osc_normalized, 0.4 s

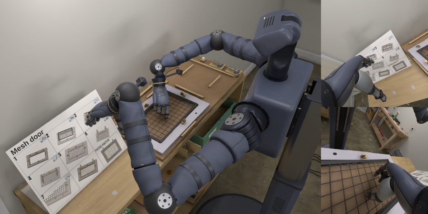R 495 -22 909, 0 0 -100, -66 75 0, 33, tips 15 14 124, 15 80 125, 6 44 75, -10 41 66, -22 39 60. L 481 374 1168, 0 0 -100, -100 0 0, 96, tips 15 12 123, 21 -106 124, 4 -106 125, -13 -107 122, -28 -104 102. Base. Camera -81 951 1954, 39 -64 -66, -85 -52 0

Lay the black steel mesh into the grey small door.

[0.000, 0.001, -0.054, 0.000, 0.000, 0.000, 0.30, 0.000, 0.000, 0.000, 0.000, 0.000, 0.000, 0.000, 0.000, 0.000, 0.000, 0.000, 0.000, 0.000, 0.000, 0.000, 0.000, 0.000, 0.000, 0.000, 0.000, 0.000, -1.00, 0.000, 0.000, 0.000, 0.000, 0.000, 0.000, 0.000, 0.000, 0.000, 0.000, 0.000, 0.000, 0.000, 0.000, 0.000, 0.000, 0.000, 0.000]
